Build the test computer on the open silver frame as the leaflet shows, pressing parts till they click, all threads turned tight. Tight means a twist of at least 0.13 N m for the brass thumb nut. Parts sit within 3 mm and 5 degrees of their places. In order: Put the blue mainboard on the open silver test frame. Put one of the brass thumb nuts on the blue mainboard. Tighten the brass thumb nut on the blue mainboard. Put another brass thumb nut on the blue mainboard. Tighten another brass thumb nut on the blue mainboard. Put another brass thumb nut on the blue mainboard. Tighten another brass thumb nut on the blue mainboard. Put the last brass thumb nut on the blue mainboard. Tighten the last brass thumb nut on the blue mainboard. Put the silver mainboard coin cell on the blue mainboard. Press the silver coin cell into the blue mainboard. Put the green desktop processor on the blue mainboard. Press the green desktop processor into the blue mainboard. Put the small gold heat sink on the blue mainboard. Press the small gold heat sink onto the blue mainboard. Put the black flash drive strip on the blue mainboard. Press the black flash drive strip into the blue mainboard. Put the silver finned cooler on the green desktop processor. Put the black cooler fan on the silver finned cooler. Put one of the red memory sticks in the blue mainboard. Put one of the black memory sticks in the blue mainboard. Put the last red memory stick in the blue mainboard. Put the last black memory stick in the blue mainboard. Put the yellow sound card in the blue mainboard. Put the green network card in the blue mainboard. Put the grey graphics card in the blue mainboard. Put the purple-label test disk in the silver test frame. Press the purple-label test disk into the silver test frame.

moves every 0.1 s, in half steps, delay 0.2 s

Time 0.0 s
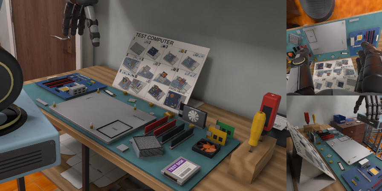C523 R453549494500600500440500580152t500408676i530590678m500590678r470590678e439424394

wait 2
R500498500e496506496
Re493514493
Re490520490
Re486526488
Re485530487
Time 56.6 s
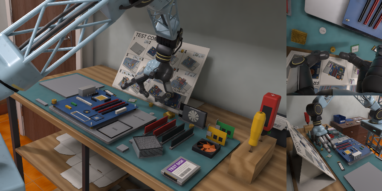C523 R519615517484599507411483541027t500474658i530624657m500524661r470625657e499496413

R497528500
R499532499e511516500
R500528500501502499500
R500518500
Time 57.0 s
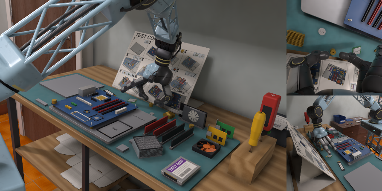C523 R518620517484599507411483541027t500474658i530624657m500524661r470625657e499497414

hold
R500502500
hold
hold
Rt500502500m500498499
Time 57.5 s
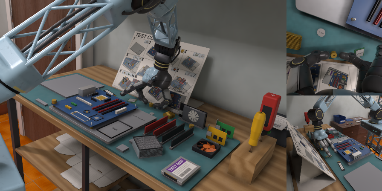C523 R519623517485599507411483542027t500474658i530624657m500524661r470625657e501499414

Rt500505500m500494499
hold
Rm500495500
Rt500503500m500495500
Rt500503500m500495500
Rt500499500m500499500
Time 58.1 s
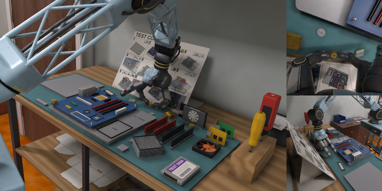C523 R519623517485599507411483542017t500478658i530624657m500519660r470625657e501499414

Rt500500499i500498502m500497498r500497502
Rt500502497i500494505m500494496r500493506
Rt500504497i500493506m500492496r500493506
Ri500492506m500494497r500492506
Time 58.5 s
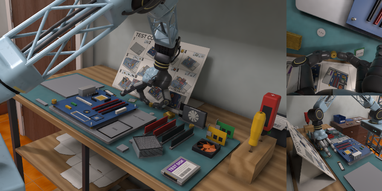C523 R519623517485599507411483542016t500478658i530624657m500517660r470624657e501499414

Rt500505498i500492506m500493497r500492506
Ri500492506r500492506
Ri500492505m500493498r500492505
Rt500505498i500492505r500492505
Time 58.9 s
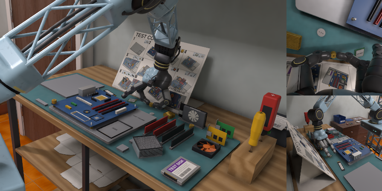C523 R519623517485599507411483542013t500479657i530615664m500515659r470615665e501499414

R500498500i500492505r500492505
R500488500t500506498i500492505m500492497r500492505
R499476499i500492504r500492504
R497468494500504500500i500492504m500492496r500495502
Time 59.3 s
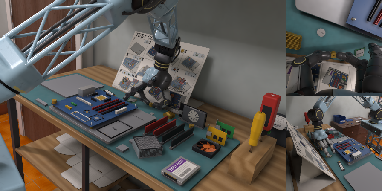C523 R519623517485599507411483542013t500479657i530606670m500515660r470605671e501499414

R493466490500510500500
R482472481501524501500i500496502r500496501
R472480471500536503500
R466482461499548501500
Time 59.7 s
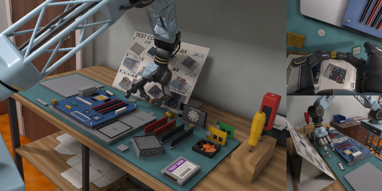C523 R518617516485599508412483545012t500480657i530597675m500515660r470598675e499495412

R460482455499556501500
R456482454500558500500
R462484457500552500500
R470488465501542501500
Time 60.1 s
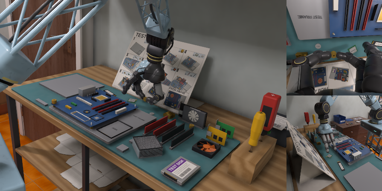C523 R511613508488598513433483572012t500480657i530595676m500515660r470594676e489483406

R477490473500534503500
R484494480499522501500
R489494491499512501500
R494498497499506501500
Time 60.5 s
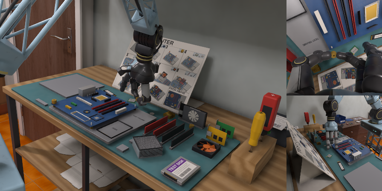C523 R504611500493598517461482590012t500480657i530595676m500515660r470594676e478472402

hold
hold
hold
hold
